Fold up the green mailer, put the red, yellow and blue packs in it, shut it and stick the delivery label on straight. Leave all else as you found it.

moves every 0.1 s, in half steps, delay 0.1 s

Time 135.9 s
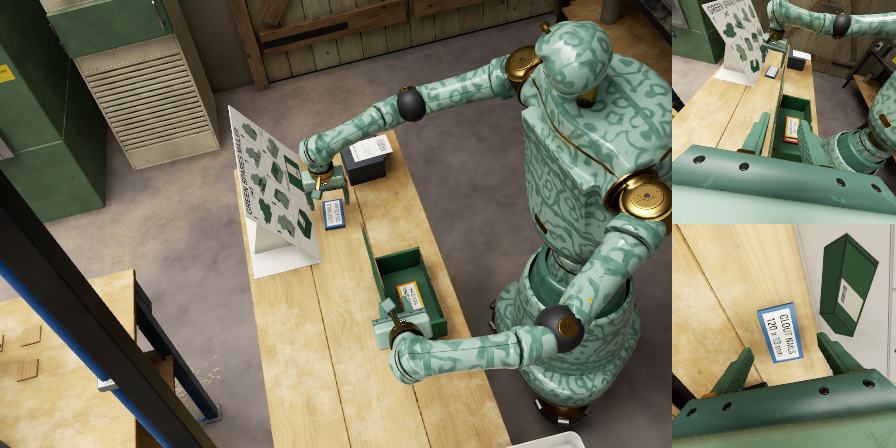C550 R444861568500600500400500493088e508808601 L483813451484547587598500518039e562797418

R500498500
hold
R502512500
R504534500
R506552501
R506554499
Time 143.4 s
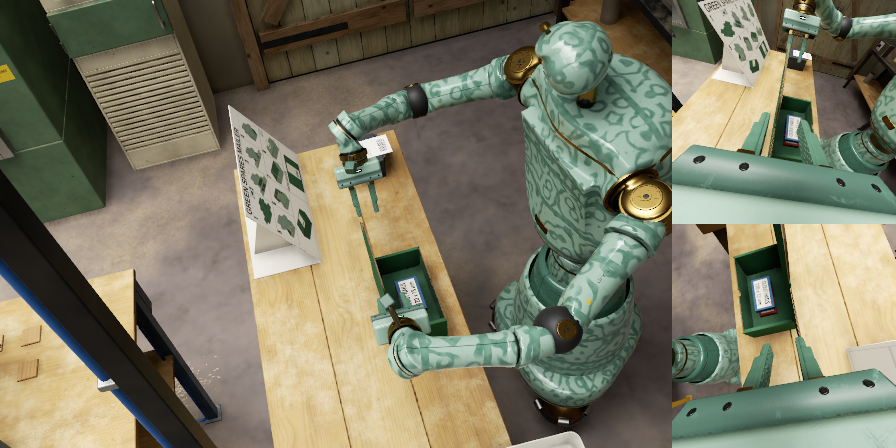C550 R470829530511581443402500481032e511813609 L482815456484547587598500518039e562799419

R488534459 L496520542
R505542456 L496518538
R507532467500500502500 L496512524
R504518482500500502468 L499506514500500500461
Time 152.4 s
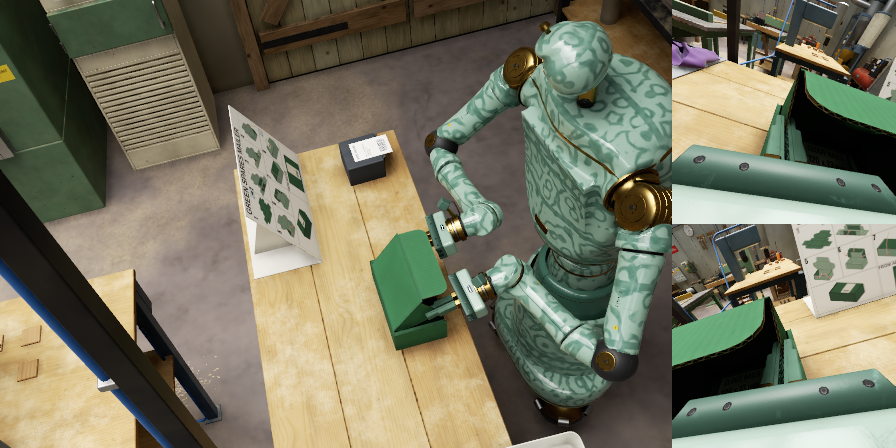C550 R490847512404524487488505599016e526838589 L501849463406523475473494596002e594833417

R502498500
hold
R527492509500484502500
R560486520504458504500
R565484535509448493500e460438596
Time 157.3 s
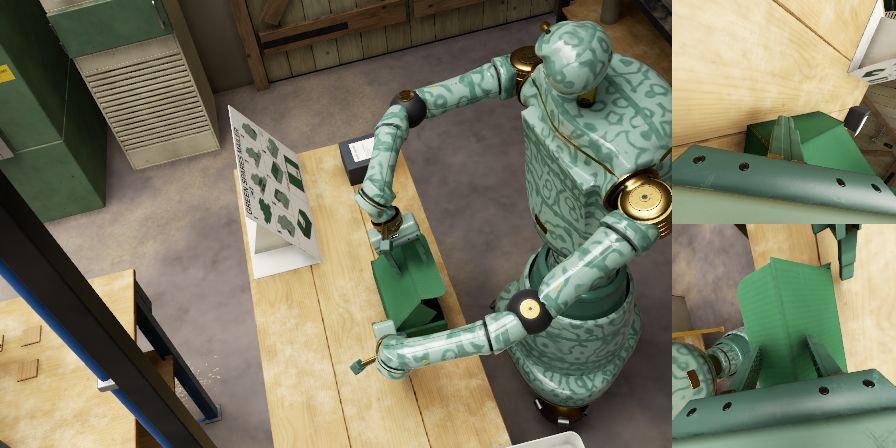C550 R496834489522595478404518481060e505782570 L473863464484574565486433573000e553808435

R506530501519498550495 L517502554
R502530498519500550500 L515498530
R500528498519504548494 L509500513
R496522498511504545500
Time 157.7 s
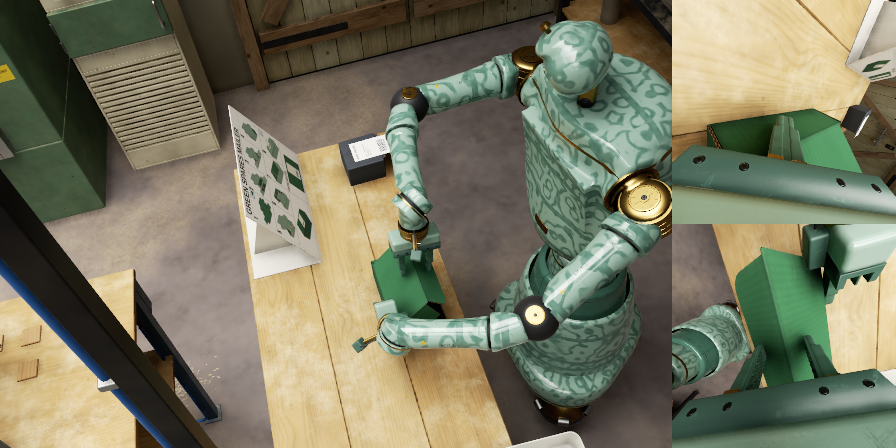C550 R497839489491599489403489480053e506778566 L475864473483574565486433573000e556810433

R494518499500502542490
R490514499492500541500
R490512499492500543500
R496514500492500539500
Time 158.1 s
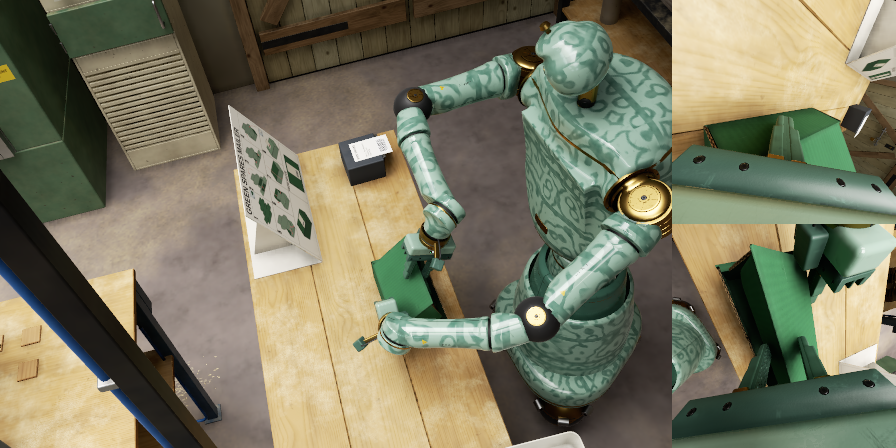C550 R496842488460591492410460482039e507775562 L476864473483574565486433573000e556810432

R504518502493500529500
R510524505496500522500
R510526505498500520500
R506518503499500512500
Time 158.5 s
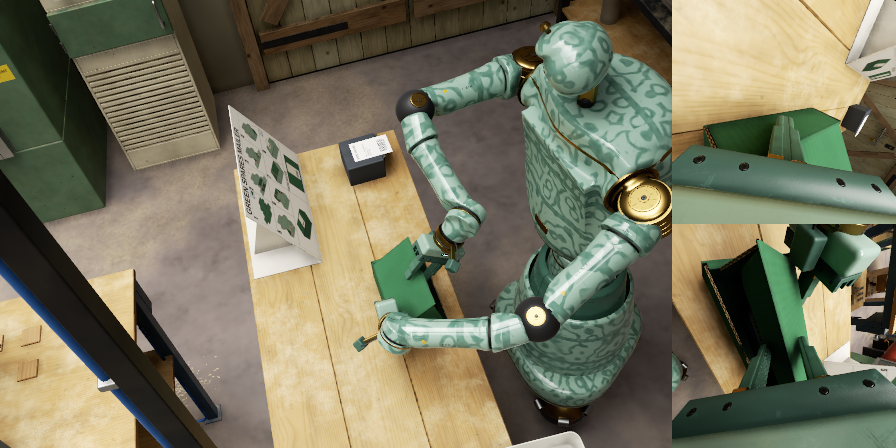C550 R497845488440579487422439484040e509775559 L476864473483574565486433573000e556810432

R502510502
hold
hold
R506512503506502477500
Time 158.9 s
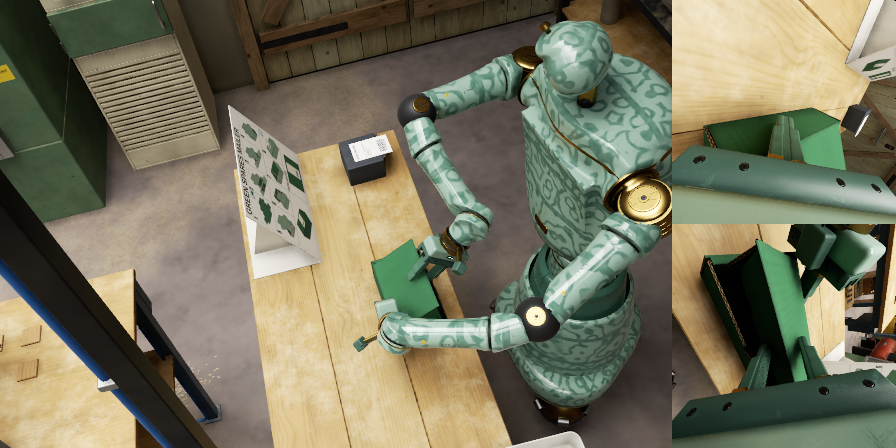C550 R498847489436575486426434485040e509776557 L476864473483574565486433573000e556810432

R514518505510502457513
R519524506509500453500
R524526504506500460512
R522532504505500472500
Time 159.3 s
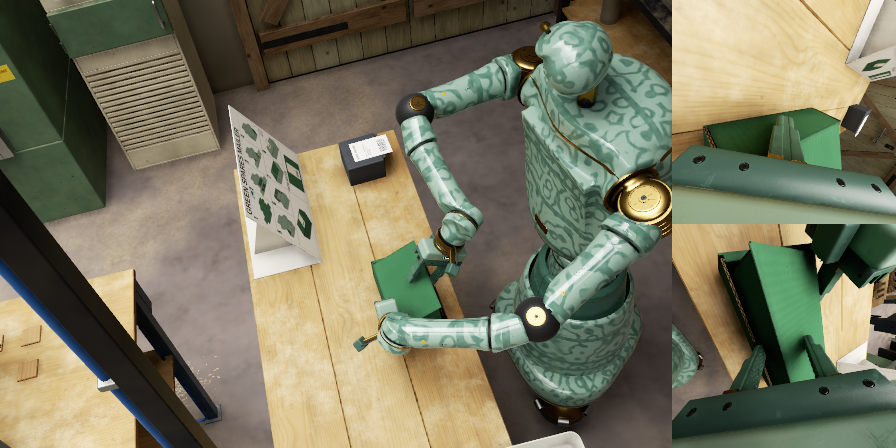C550 R500850489453588491414452482055e508778560 L476864473483574565486433573000e556811432

R520532504504502482500
R514532503501502490500
R508528501501500494500
R506518501
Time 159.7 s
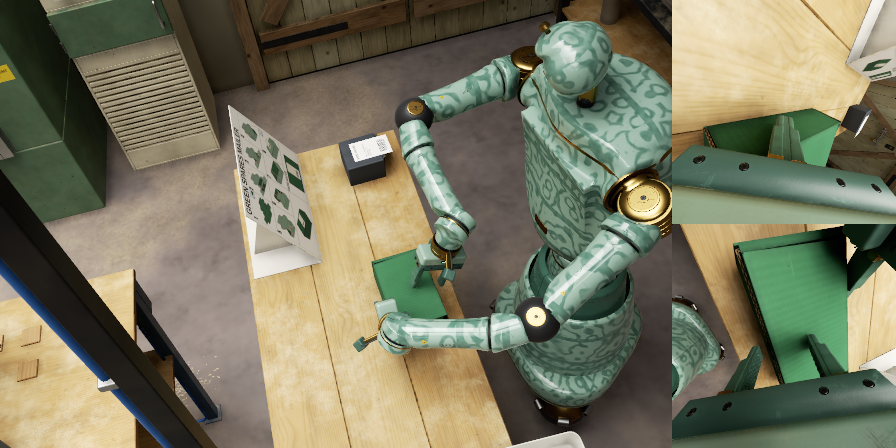C550 R503856490465593493408464482063e507782560 L476864473483574565486433573000e556811432

hold
hold
R507456511
R507416527498500502500 L501498494502500500500
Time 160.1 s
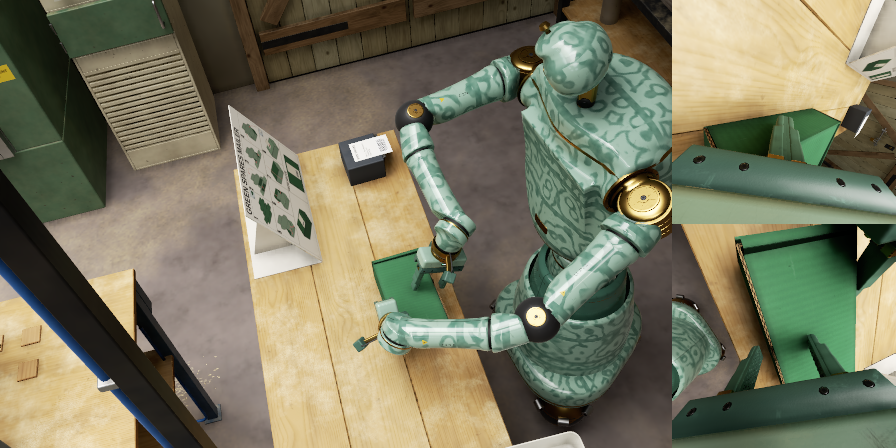C550 R504858490466594493408465481063e507782561 L476864473483574565486433573000e556811432

R488418555492496517500 L500490466508500501500
R467452583489492531500 L499484436514500499500
R447480607484488543500 L498478421516502500500
R440494616481486550500 L501472428510502501500
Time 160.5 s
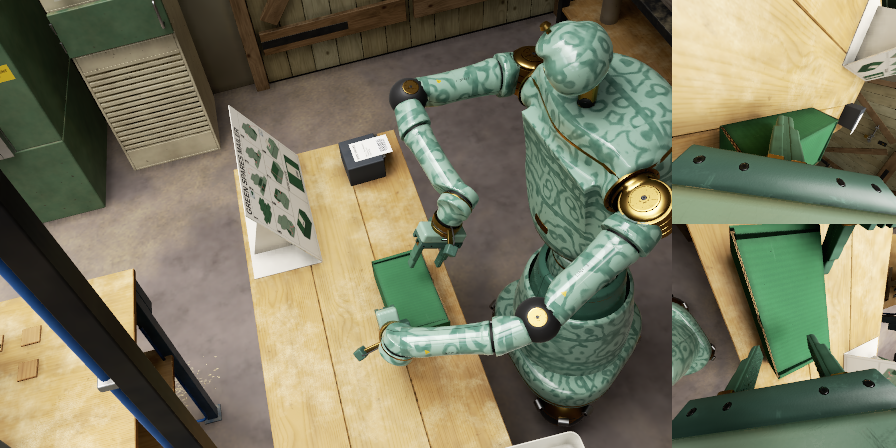C550 R501845500456589487413454480063e505773572 L476862466483571569485429569000e556810432

R449498609481486546500 L509460451496498502500
R458498592484488541500 L517448474480494502500
R461498586486490539500 L523444490472494501510
R463502601484490541500 L525444507460494500508e534464447
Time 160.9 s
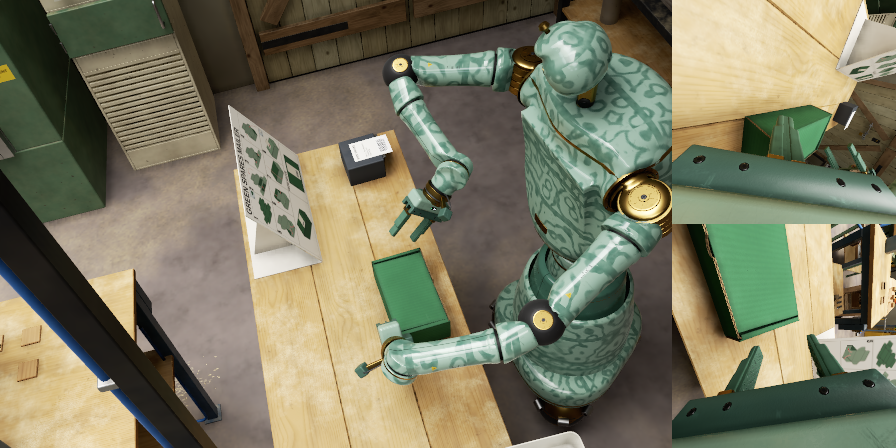C550 R490844522432568471435427481063e503778599 L477855456482572567485431570000e559806426

R468502617482488542497e564564661 L526444523448494499512
R481504627482490540500e596576677 L526454545438496498500
R493506630484490539489e624564666 L524466557434498495515
R509510630488492535500e636538643 L522472563432498493500
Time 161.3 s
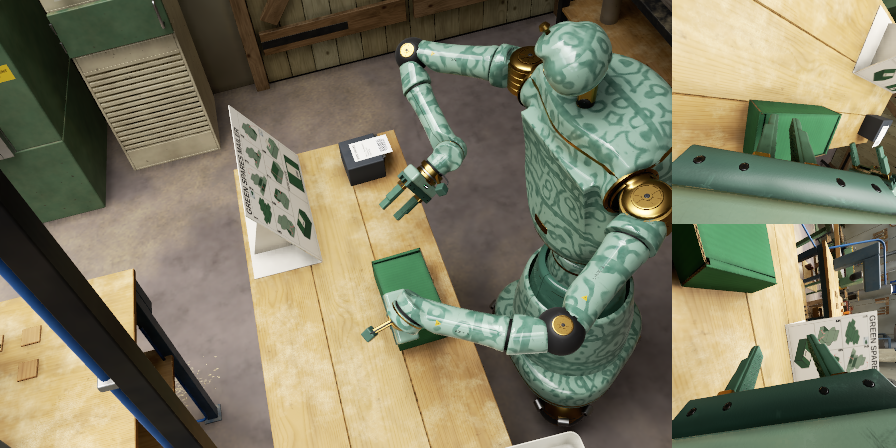C550 R484844548418539458462408488063e522793639 L482843461480593532481464592028e560793420

R523514631491492529482e637510615 L518474556436498495500
R537518630492494523500e627488590 L512484535458498498500
R547520630494494517493
R551522628494496516500
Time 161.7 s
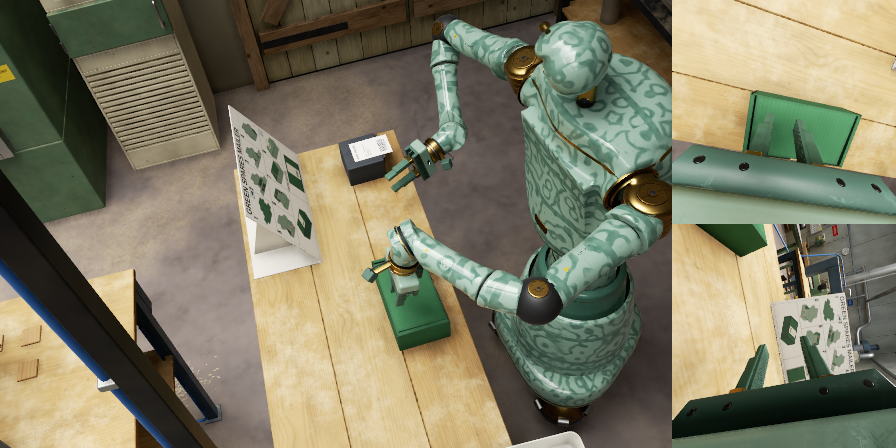C550 R488847571415521452480402493045e543793655 L485839471482598497479499598028e552784428

R553522626494496516493
R549522626494496516500
R541522625494496516500e531476511
R514520620494496516500e504490500 Le500498502
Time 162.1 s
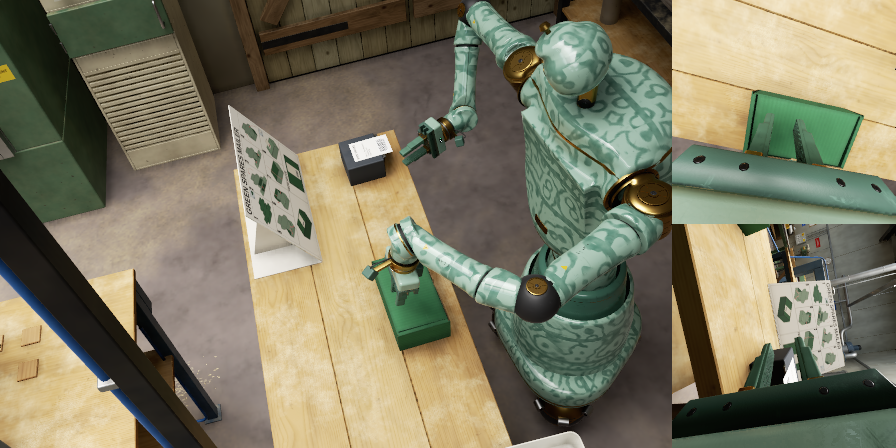C550 R499851597415510449490401497030e560786663 L485839470483598496479500598028e552784428

R491516608494496516500
R485510565
R490502523 L500498500
R496498502
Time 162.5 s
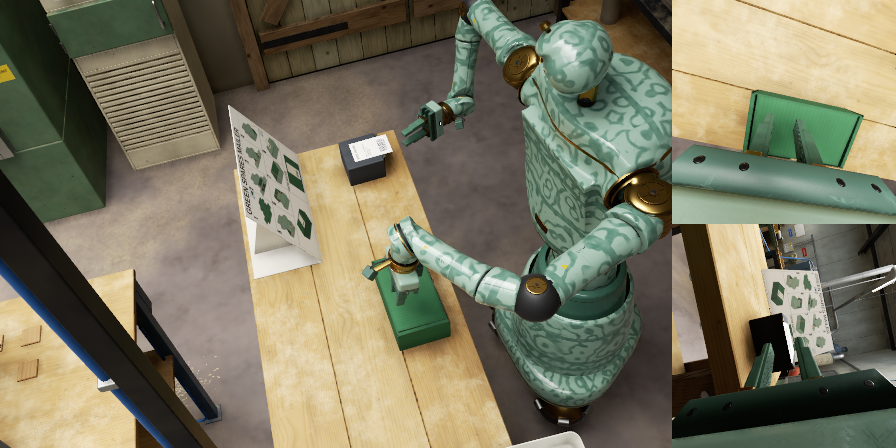C550 R500855618416501446499400500030e560785663 L485839471483598497479500598028e552783429

hold
hold
hold
R500500500
R498502500 L502500500
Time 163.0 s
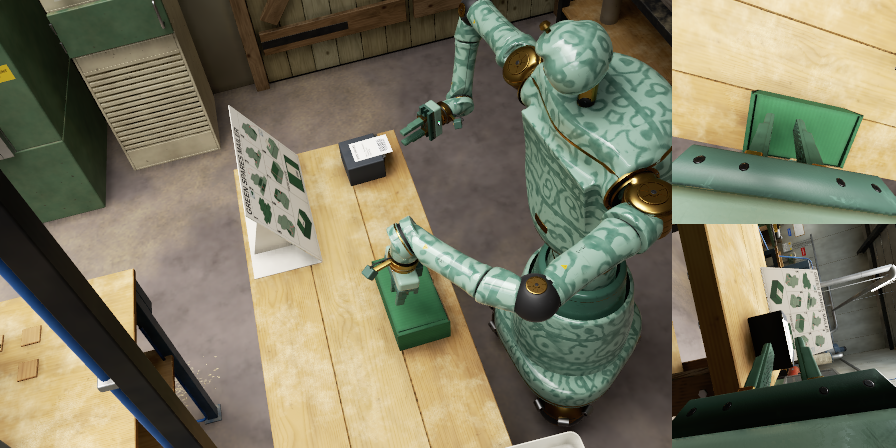C550 R499855618416501446500400500030e560785663 L485839470483598497479500598028e552783429

hold
R500500500
hold
hold
R473498493
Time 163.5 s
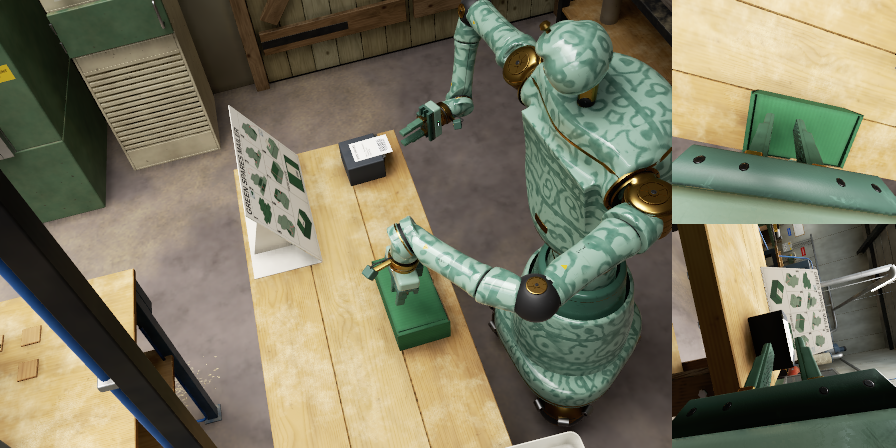C550 R499855618416500446500400500030e560786663 L485839471483598497479500598028e552783429

R445498488
R435498485
R443498488
R463498490
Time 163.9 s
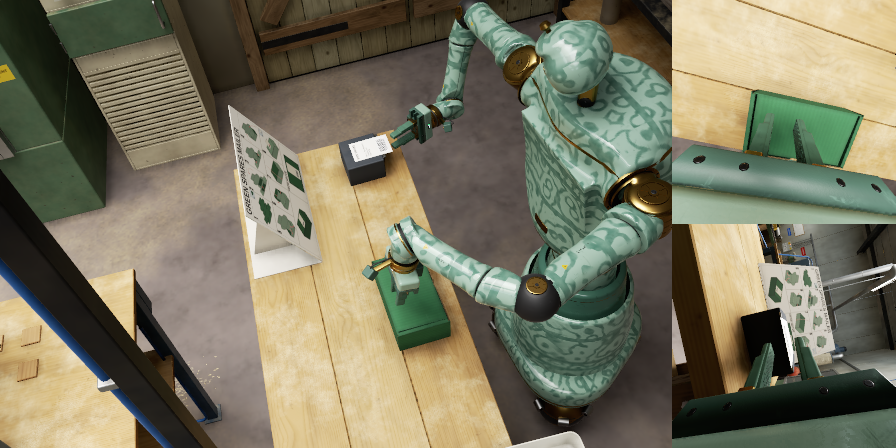C550 R490855616416500446500400500030e557787662 L485839470483598497479500598028e552783429

R480498496500500500470
R494500499
hold
hold
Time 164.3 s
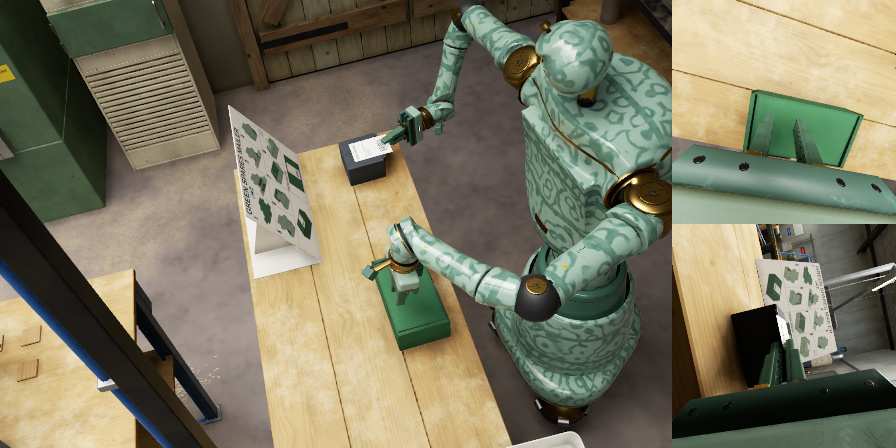C550 R485854615416500446500400500000e555789662 L485839471483598497479500598028e552783429

hold
hold
R502500498
R506482501
R512460499
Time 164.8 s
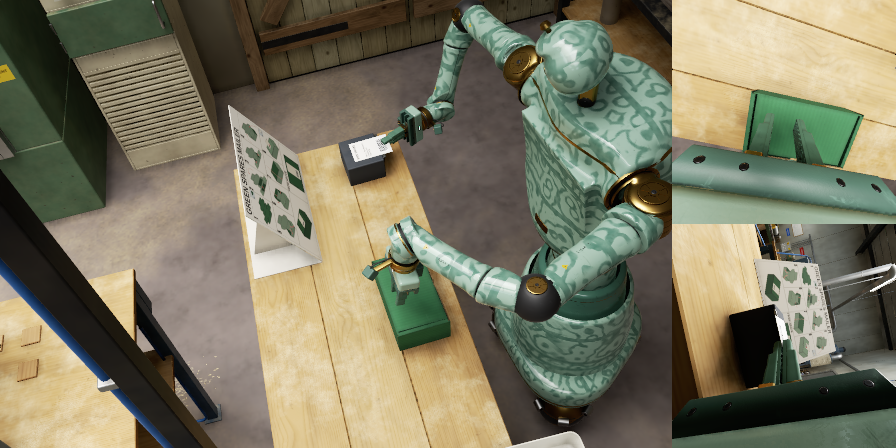C550 R485853615416500446500400500000e556788662 L485839471483598497479500598028e552783429

R521444494
R526444483
R530458459
R537470433
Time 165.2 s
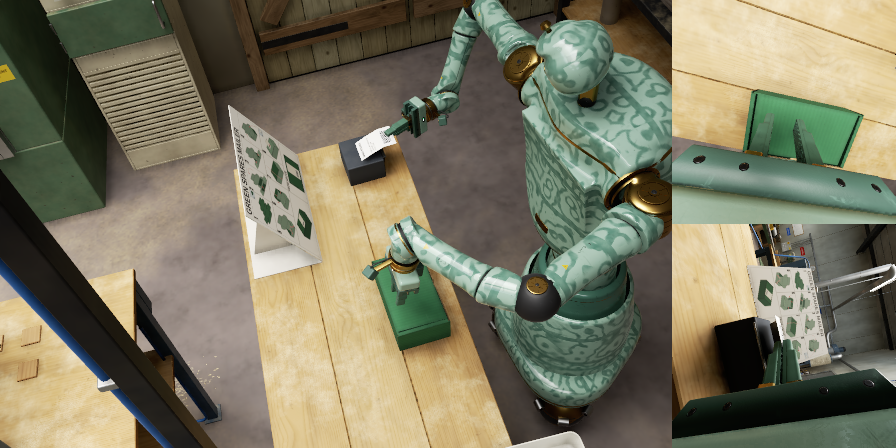C550 R489844613416500446500400500000e563782664 L486839470483598497479500598028e552783429

R539476414
R536480401
R526488388
R516492379500498498500
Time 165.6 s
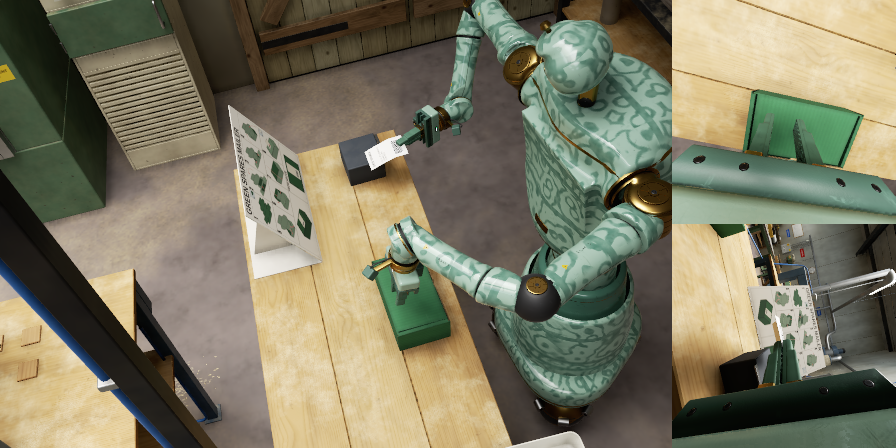C550 R496839594415500447500400500000e563782664 L486839470483598497479500598028e552783429

R507496372500498496500
R505498370
R504498366500500496500
R504498366e400582421
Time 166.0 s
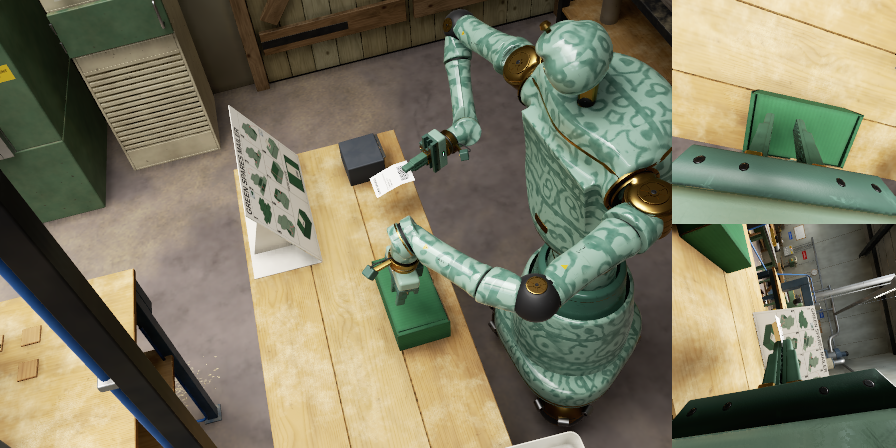C550 R498839568415502447497400500000e548794658 L485839470483598496479500598028e552783429

R502498367500498496500e405580404
R502498367502498496500e417578393
R502500367502500496500e432576384
R504500368500500496500e444570376
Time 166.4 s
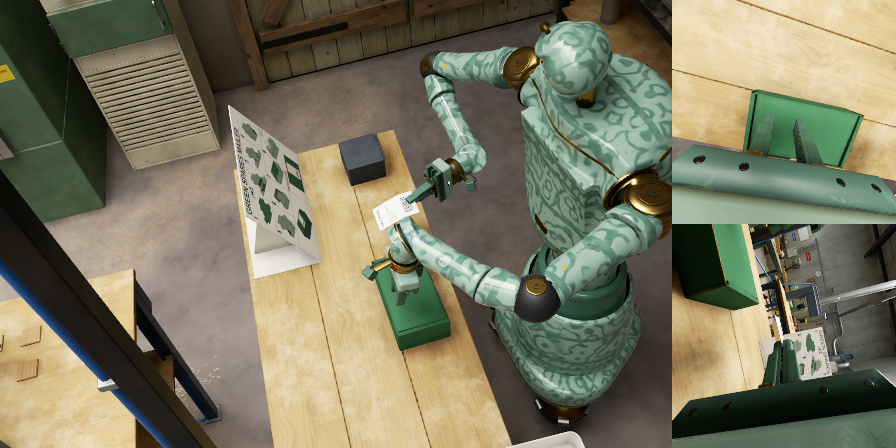C550 R498839540416505446495400499000e529811639 L485839471483598497479500598028e552784428

R505500376500500496500e460560379
R506500382500500496500e472552384
R506504388e483544388
R507508392e493536393
